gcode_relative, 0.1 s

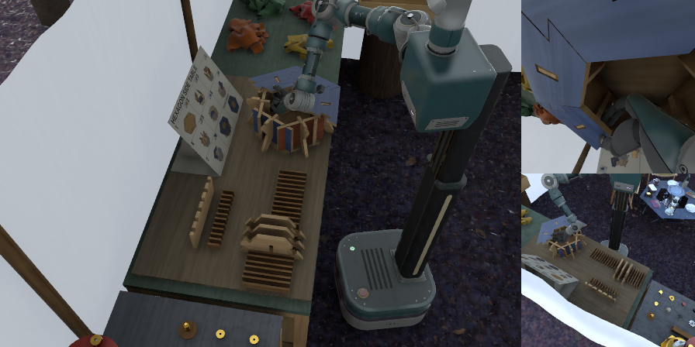R 434 -432 948, 46 -89 -2, -6 0 -100, 23, tips 15 28 124, 24 66 125, 6 66 125, -10 39 63, -22 40 58. Base. Camera 570 966 2191, -3 -63 -78, -100 9 -4

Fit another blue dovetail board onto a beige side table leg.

G91 G1 X-2.3 Y8.0 Z3.4 A3.1 B0.7 C0.1 S23.9
